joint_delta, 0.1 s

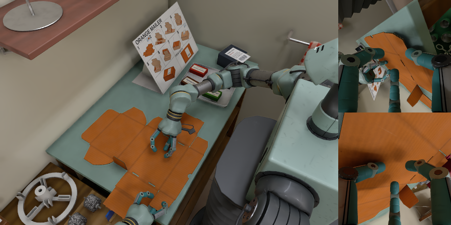R joints 51 32 -70 104 -129 76 132, 447 -14 29, 2 55 -83, 1 83 56, 41, tips 0 -27 145, 26 15 147, -26 15 147. L joints 11 55 -27 111 -102 80 88, 350 192 44, -3 -79 -61, 2 61 -79, 42, tips 0 30 146, 25 -14 146, -25 -14 146. Torso joints 407. Base. Camera 137 451 933, 33 -55 -76, -86 -51 -1

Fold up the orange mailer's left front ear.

R487498499487503487491518t500474505i500500500m500500500 L511486489516479496531501t500500500i500500500m500500500 B500500500
